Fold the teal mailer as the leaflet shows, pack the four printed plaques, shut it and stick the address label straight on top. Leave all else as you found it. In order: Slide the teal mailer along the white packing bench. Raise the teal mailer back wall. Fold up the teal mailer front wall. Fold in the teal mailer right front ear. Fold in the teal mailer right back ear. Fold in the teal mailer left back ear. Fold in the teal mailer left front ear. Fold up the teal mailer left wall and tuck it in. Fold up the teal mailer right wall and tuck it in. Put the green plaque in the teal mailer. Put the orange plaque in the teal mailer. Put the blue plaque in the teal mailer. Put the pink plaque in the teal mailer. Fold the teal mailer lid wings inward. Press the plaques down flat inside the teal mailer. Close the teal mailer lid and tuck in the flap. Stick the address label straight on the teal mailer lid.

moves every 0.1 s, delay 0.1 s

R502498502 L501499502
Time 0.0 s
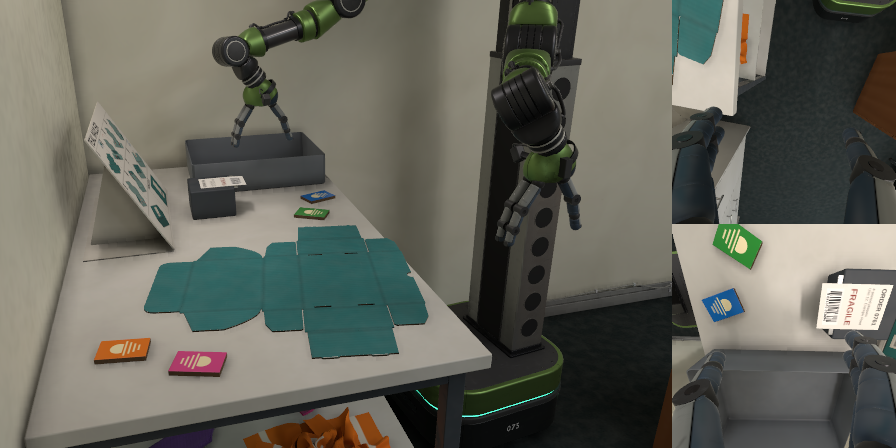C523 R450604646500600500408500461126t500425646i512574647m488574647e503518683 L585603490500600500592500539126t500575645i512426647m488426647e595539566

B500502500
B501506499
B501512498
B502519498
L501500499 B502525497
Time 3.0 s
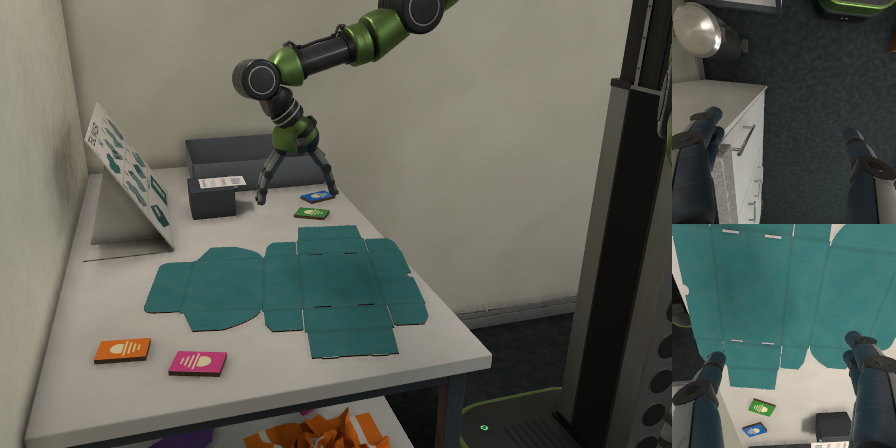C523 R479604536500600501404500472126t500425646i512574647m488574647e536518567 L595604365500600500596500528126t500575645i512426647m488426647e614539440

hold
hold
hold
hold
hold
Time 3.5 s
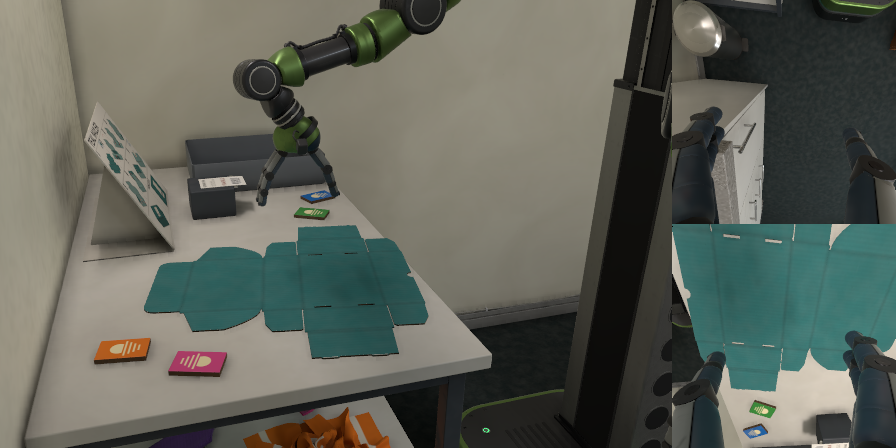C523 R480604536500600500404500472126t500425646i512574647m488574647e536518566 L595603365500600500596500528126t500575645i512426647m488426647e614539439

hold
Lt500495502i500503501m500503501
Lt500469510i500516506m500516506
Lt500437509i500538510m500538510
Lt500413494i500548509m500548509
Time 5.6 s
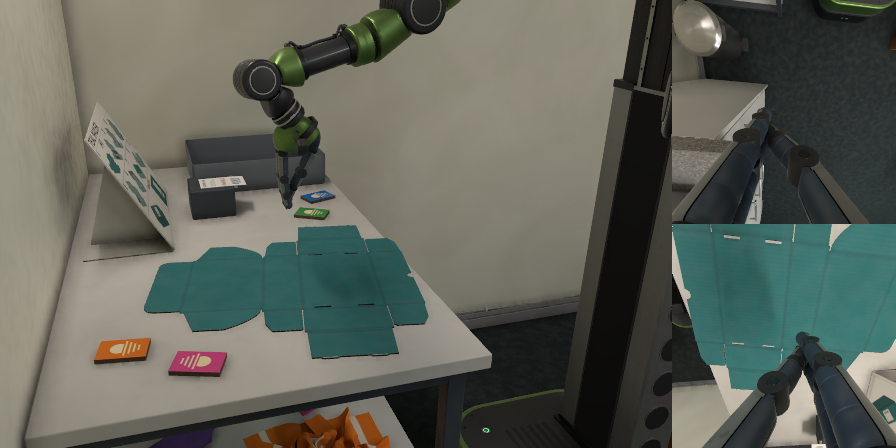C523 R480604536500600500404500472000t500520644i512522657m488522657e536518566 L595603365500600500596500528000t500480643i512477658m488477658e614539439

R502512505497498505500i500489499m500489499 L456506521497507505500t500484486i500511499m500511499
R501516506495497506500t500516487 L439509531496510506500t500483485i500510499m500510499
R502519507494496507500i500488498m500488498 L429510538495511508500
R502519508494496508500t500518486 L424511544496512509500t500482484i500510499m500510499
R504518508494496509500t500518486i500489499m500489499 L425510548496512510500
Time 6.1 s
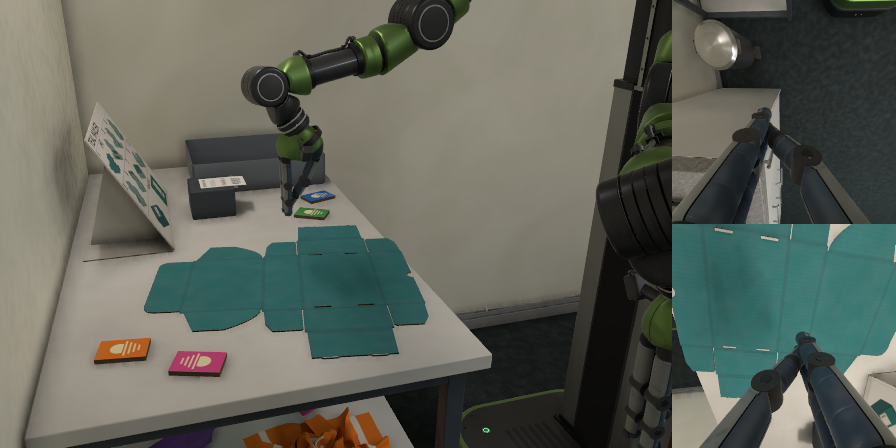C523 R479610537493600494405491469000t500519644i512522658m488522658e544529571 L573607375492600495598509516000t500480642i512477658m488477658e607543449

R505517509494496509500t500520484i500493499m500493499 L428510553497512510500t500483484
R507515509494496509500t500518485 L431509557497512511500t500483484
R508513510495496509500t500515487i500492499m500492499 L435508562498512511500t500483484i500509499m500509499
R509511510495496510500t500518484i500493499m500493499 L438507566499512511500t500483484
R510510511495495510500t500517484 L442506569500511511500t500483484
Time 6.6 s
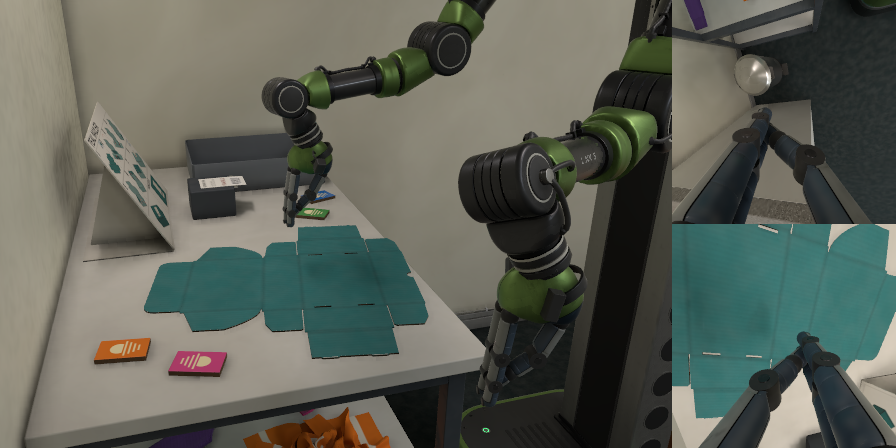C523 R481617540480597485410476465000t500520642i512523658m488523658e556542578 L542612399477597494597523498000t500481641i512477658m488477658e602548463

R512508511495495509500t500517485i500494500m500494500 L446505572500511511500t500483484
R513506511495495509500i500494500m500494500 L451505576501511511500t500483483i500508499m500508499
R514503512496496509500t500516486i500494500m500494500 L455504579502511510500
R515501512496496510500i500492499m500492499 L460503581503511510500
R516499513496495510500t500515486i500491499m500491499 L465502583503511510500
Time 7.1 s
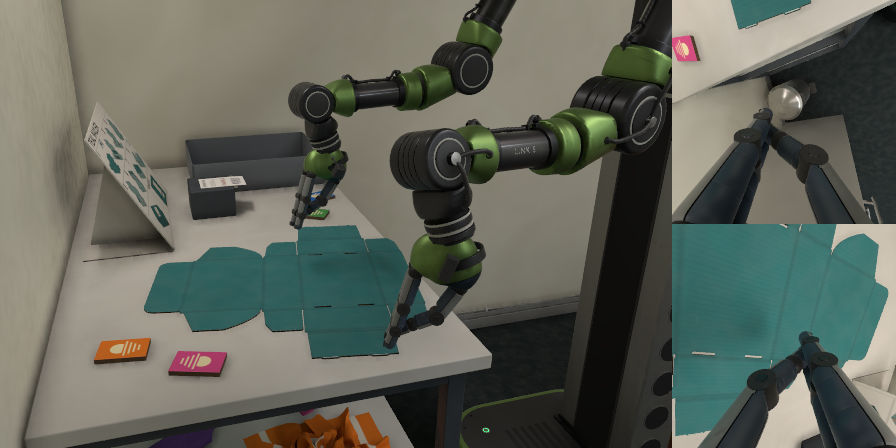C523 R486620545468592477416462461000t500522641i512525658m488525658e570552585 L519614431462592499591538482000t500483641i512479658m488479658e601552476

R518498513496495510500i500493499m500493499 L470501585504511510500t500482483
R519495513497495509500t500515486i500494500m500494500 L475501587505510510500
R520493512497495509500t500515486 L481500588505510510500
R520491512497495509500t500514486 L486499589506510509500
R521490513497495510500i500494500m500494500 L492498589507510508500
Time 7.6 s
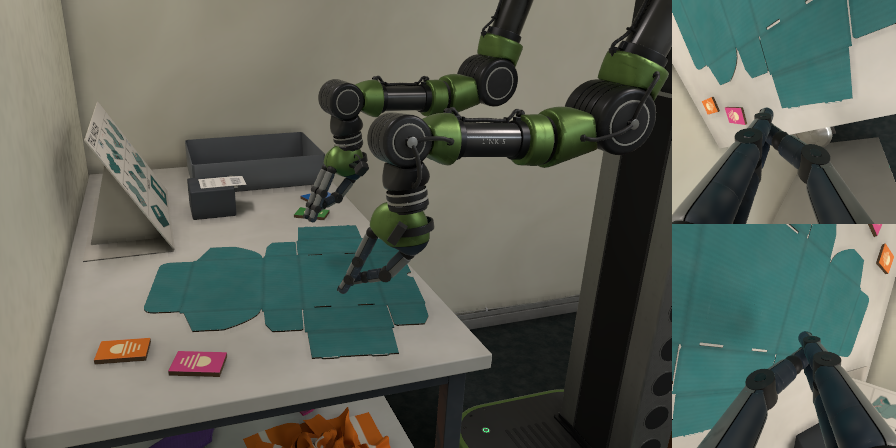C523 R493618550458586470426448457000t500522640i512526658m488526658e586559592 L507615468450586511581551472000t500483641i512479658m488479658e605555488

R520489512498496509500t500514487 L496498584507510507500
R518489511498496508500i500492499m500492499 L499498573506509507500
R514491508499497506500t500515487i500492499m500492499 L501498555505506505500
R509495505t500515487i500491499m500491499 L501499532
L501500513502502501500
